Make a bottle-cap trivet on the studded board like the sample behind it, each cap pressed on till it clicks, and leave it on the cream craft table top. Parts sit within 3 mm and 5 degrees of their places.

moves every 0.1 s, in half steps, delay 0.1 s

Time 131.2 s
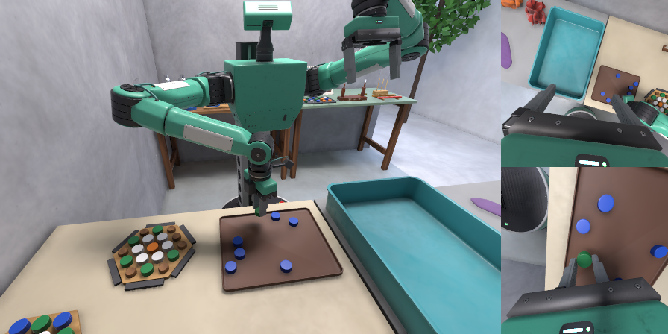C531 R502620387500600500551500414030e415542410 L571524393512592463403502474110e632506469

R397498473e426502542
R397498475e432500543
R399498475e436500545
R399500475
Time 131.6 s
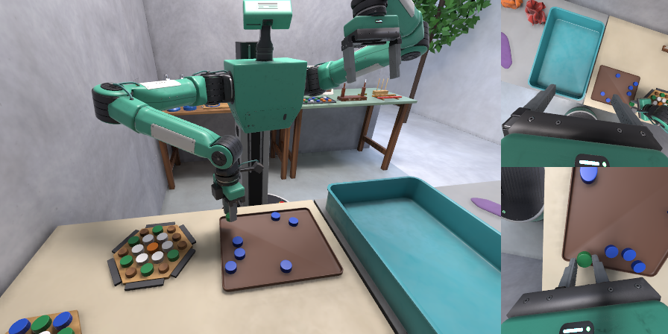C531 R480620382500600500551500414030e398542420 L571524393512592463403502474110e632506469

R399500473
R399500475
R405504478498500500500
R415506481
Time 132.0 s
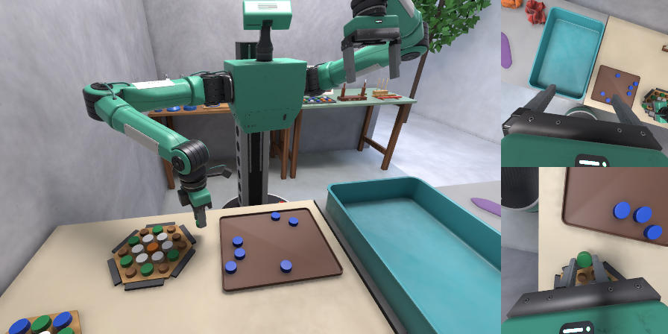C531 R458620376500600500551500414030e386544430 L571524393512592463403502474110e632506469

R436508485
R457508489
R475510495
R490508499
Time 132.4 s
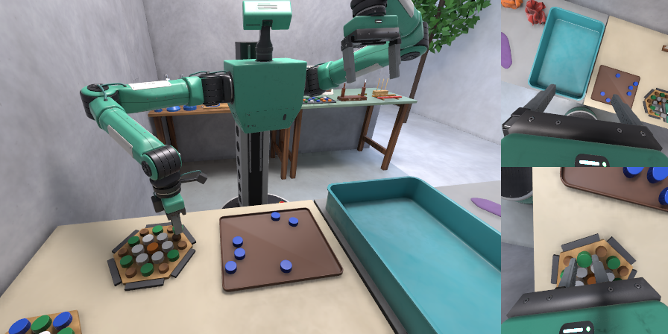C531 R443622372500600500551500414030e380546437 L571524393512592463403502474110e632506469

R498504502
hold
hold
hold
hold
